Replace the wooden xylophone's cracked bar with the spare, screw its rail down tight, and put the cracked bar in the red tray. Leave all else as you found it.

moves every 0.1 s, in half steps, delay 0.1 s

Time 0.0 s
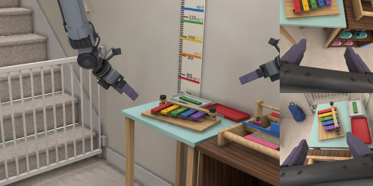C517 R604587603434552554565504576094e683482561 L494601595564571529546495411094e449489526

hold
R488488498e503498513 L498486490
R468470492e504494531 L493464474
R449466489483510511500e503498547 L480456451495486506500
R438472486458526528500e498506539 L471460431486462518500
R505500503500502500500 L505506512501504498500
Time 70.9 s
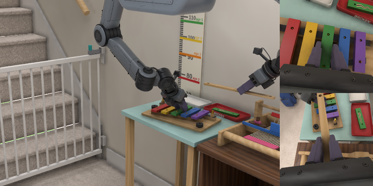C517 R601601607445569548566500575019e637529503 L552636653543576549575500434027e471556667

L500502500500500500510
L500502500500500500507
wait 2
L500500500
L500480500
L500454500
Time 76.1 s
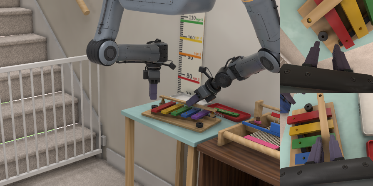C517 R560632657445569547566501576019e612555557 L521628668500600500505500400034e470563605

R500514500e503496508
Re507494508
R502502501
hold
hold
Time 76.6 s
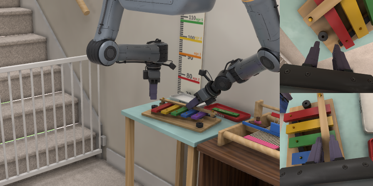C517 R561635657445569547566501575019e613554558 L521628668500600500505500400034e470563605

R500500500500500500519 L500500500500500500504
hold
hold
hold
hold
hold
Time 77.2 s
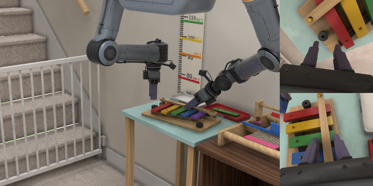C517 R561635657445569547566501575038e613554558 L521628668500600500505500400038e470563605

R500496500
R500476500
R500456496496500498500
R505462469484504487500
R509480439471508478500
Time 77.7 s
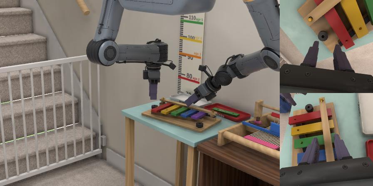C517 R561628656447571546566502575038e615553556 L521628668500600500505500400038e470563605

R509496417465508468500
R511504409461504462500
R512508407463496458500e500496518
R512506412468484457500
R510504424476470460500
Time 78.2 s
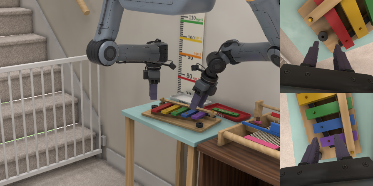C517 R564628630479596517567501574038e619551556 L521628668500600500505500400038e469563606

R511502440481460468500e497480553
R508500454486454475500e509466561
R507500465490452481500e514458564
R506502476490460488500e512460556
R503502486493472492500e507468542
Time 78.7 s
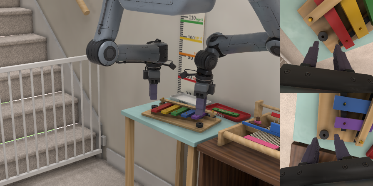C517 R566628619497600503536499593038e621544567 L521628668500600500505500400038e469563606

R502500492496484495500e501482523
Re501494507
R498500499
hold
hold
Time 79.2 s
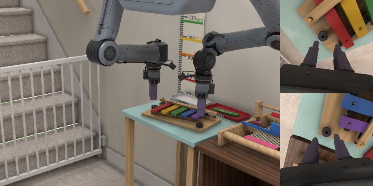C517 R566628617500600500526500596038e622540573 L521628668500600500505500400038e469563606

hold
hold
Le496494487
Le493492478
Le493492478
Le497492480
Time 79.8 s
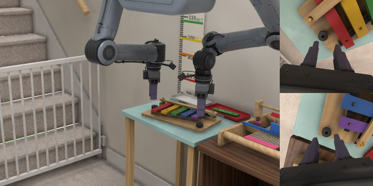C517 R566628617500600500527500596038e621540573 L521628668500600500505500400038e468562603

R502500501 Le498492481
hold
R500506500500504500500 L503504504500504500500e504496484
R497516501500510500500 L507512508500512500500e512498486
R497526501500514500500 L508520511501518498500e521504495
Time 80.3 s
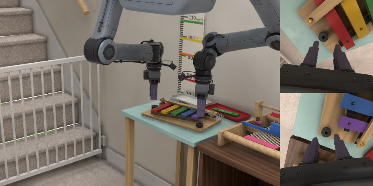C517 R566630617500600500530500595038e621541573 L521629669499600500500500400038e468561599

R497532501500512500500 L511526514501522498500e527508500
R500536500502508501500 L510530512500518500500
R500536500 L503536506
R501534498 L500540500500502500500
R498532499 L500538500
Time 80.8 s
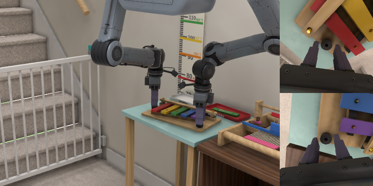C517 R566638618499600500536500593038e619544571 L523637672500600500489500401038e474562599

R499524502 L500528500
L500514500
R500502500
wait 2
R501500498500500500462 L500500500500500500462
hold
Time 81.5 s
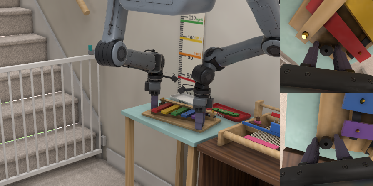C517 R566643618499600500536500593038e618545571 L523642672500600500488500401038e478563598

R500500500
hold
hold
hold
R500488500 L500488500
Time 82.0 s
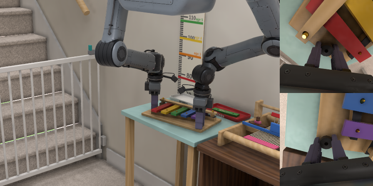C517 R566643618499600500536500593028e618545571 L523642672500600500488500401028e478563598

R500466500 L499466502
R503444504 L503444504
R508428511e518470521 L506430505
R520430526e527444543 L519428516
R540450550e526430554 L537440533
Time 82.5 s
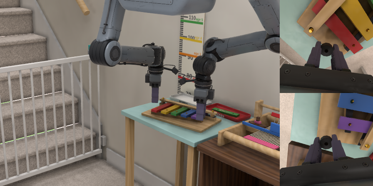C517 R567629619499600501536500593028e623537575 L524629672500600500488500401028e470563604

R555468564e520428553 L547456540
R557476568e512442542 L541472535
R550480560 L525486522
R538486544 L512494508
R524490528
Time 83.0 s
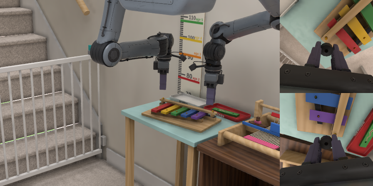C517 R580621635499600500536500593028e626524585 L533620681500600500488500401028e472566616

R510496512
R503500504
hold
hold
R500520500 L500520500
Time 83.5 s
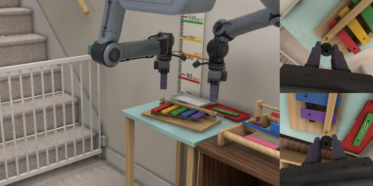C517 R583620638499600500536500593028e626523585 L533620681500600500488500401028e473566616

R501540498 L500542500
R499546497499500497500 L499548497
R500542500 L500542500
R500530500 L499530502
R501518498500508500500 L500518500501506498500
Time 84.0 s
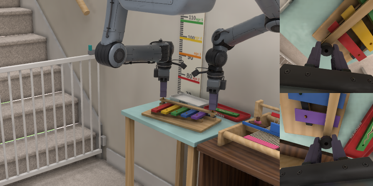C517 R583631638501600500536500593028e622528586 L533631681500600500488500401028e477566612

R500508500500546500500 L501510498501528498500
R500504500500588500500 L500504500500552500500
R500502500500606500500 L500502500500564500500
R500502500502602501500 L498502499502560501500
R502502501502564501500 L498502499502538501500
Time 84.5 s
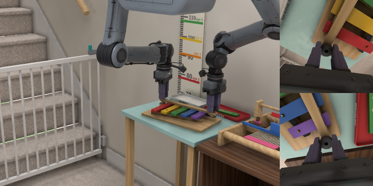C517 R583632637500600500585500553028e621533582 L534632680501600500451500413027e478566610

R502502501500522500500
hold
hold
R502502501501546498500 L500502500500546500500
R502502501501592498500 L500502500502590501500
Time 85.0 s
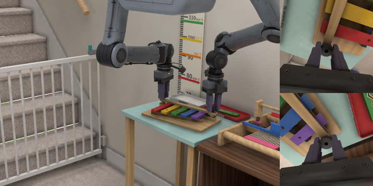C517 R583632637500600500595500532028e620535580 L534632680500600500438500421027e478566610

R502502501500608500500 L500502500502604501500
R502502501500610500500 L500502500500606500500
R502502501501610498500e478534477 L500502500500608500500
R502502501501610498500 L500502500502608501500
R502502501500610500500 L500502500502608501500
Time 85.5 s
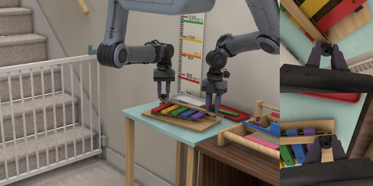C517 R582632638500600500576500435027e616543575 L534632680500600500400500509027e479566610

R503502499500608500500 L500502500500606500500
R503502499500608500500 L500502500500606500500
R503502499500610500500 L500502500500608500500
R503502499500610500500 L500502500500608500500
R503502499500608500500 L500502500500606500500
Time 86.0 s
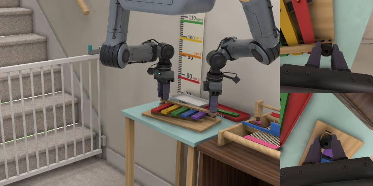C517 R582632638500600500473500404027e608552569 L534632680500600500465500594027e481567612

R503502499501608498500 L500502500500606500500e513506527
R501502498501610498500e459528479 L500502500502608501500
R501502498500610500500 L499502502502608501500
R501502498500608500500 L499502502500606500500e503502513
R500502500501608498500e433534468 L499502502500606500500e496500503
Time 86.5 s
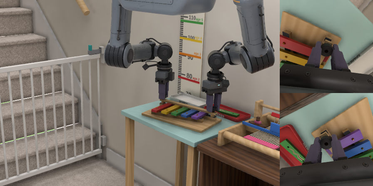C517 R583632638500600500406500465027e599558565 L534632680500600500553500585027e484568617

R500502500501608498500e416538459 L499502502502608501500e494500503
R499502497500608500500 L497502501502608501500e495500502
R499502497500608500500 L497502501502606501500e493500505
R499502497501610498500 L497502501502606501500e490498506
R499502497501610498500 L497502501500608500500e489498503
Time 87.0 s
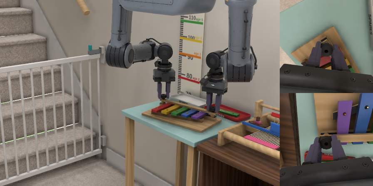C517 R583632638500600500422500563027e582565557 L534632680500600500600500500027e485568617

R499502497500608500500 L497502501500608500500e490498506
R499502497500608500500 L497502501502606501500e490500506
R499502497500608500500 L497502501502606501500e494502503
R498502499500608500500 L497502501500608500500e496502507
R498502499500608500500 L497502501500608500500
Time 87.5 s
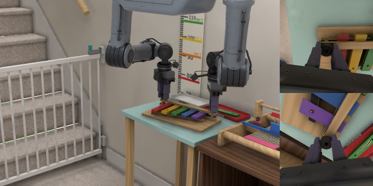C517 R583632638500600500515500599027e576567550 L534632680500600500552500415027e485568618

R498502499500602500500 L497502501500600500500e497500519
R498502499500562500500 L497502501500560500500
R498502499500520500500 L497502501500520500500
hold
hold
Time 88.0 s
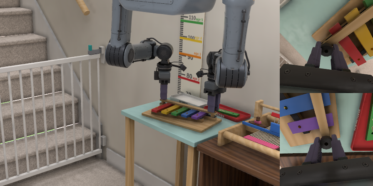C517 R583632638500600500568500574027e574567548 L534632680500600500496500400027e485568620

R498502499500500500511 L497502501500500500511
hold
hold
hold
hold
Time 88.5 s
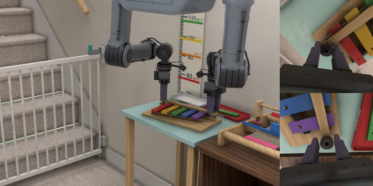C517 R583633637500600500568500574038e574567548 L533633680500600500496500400038e484568621

hold
R502500501500480500500 L502500501500474500500
R500500500500442500500 L500500500500430500500
R500500500500418500500 L500500500500402500500
R500500500500412500500 L500500500500392500500
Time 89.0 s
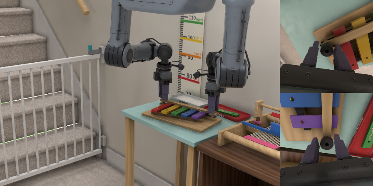C517 R583633638500600500544500590038e575567549 L533633681500600500531500405038e484568619

R502500501500410500500 L500498500500390500500
R502500501500410500500 L500498500500392500500
R500500500499412502500 L500500500502394501500
R500500500499412502500e516496522 L500500500502392501500
R499498502500412500500 L498500499501392498500
